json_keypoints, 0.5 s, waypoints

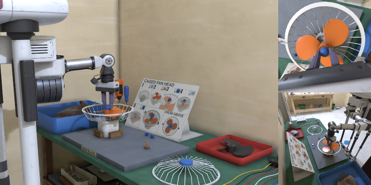R 683 290 175, 1 -1 -100, -39 92 -1, 29. Base. Camera -232 -1105 530, 61 77 -17, 78 -62 0
{"arm": {"points": [681.7, 290.7, 295.3, 692.0, 267.3, 175.5, 673.2, 312.0, 175.0]}, "base": [0.0, 0.0, 0.000]}

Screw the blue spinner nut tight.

{"arm": {"points": [681.5, 291.3, 296.4, 689.9, 261.0, 176.7, 674.8, 319.4, 176.0]}}
